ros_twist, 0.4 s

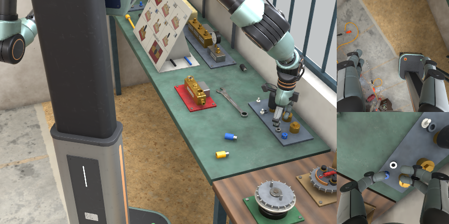R 205 -583 55, 0 1 -100, 96 -29 0, 28, tips 0 -23 129, 12 22 130, -12 22 131. L 332 268 195, 25 8 -97, -1 -100 -8, 126, tips 0 75 145, 12 -74 147, -12 -74 147. Base. Camera -1138 -524 1043, 78 20 -59, 24 -97 -1

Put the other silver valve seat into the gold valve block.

right_twist: {linear: {x: 0.001, y: 0.003, z: -0.008}, angular: {x: 0.00, y: 0.00, z: 0.00}}
right_gripper: {position: 0.028}
right_thumb: {thumb_x: 0.000, thumb_y: 0.000, thumb_z: 0.000}
right_index: {index_x: 0.000, index_y: 0.000, index_z: 0.000}
right_middle: {middle_x: 0.000, middle_y: 0.000, middle_z: 0.000}
left_twist: {linear: {x: 0.000, y: 0.000, z: 0.000}, angular: {x: 0.00, y: 0.00, z: 0.00}}
left_gripper: {position: 0.126}
left_thumb: {thumb_x: 0.000, thumb_y: 0.000, thumb_z: 0.000}
left_index: {index_x: 0.000, index_y: 0.000, index_z: 0.000}
left_middle: {middle_x: 0.000, middle_y: 0.000, middle_z: 0.000}
cmd_vel: {linear: {x: 0.000, y: 0.000}, angular: {z: 0.000}}
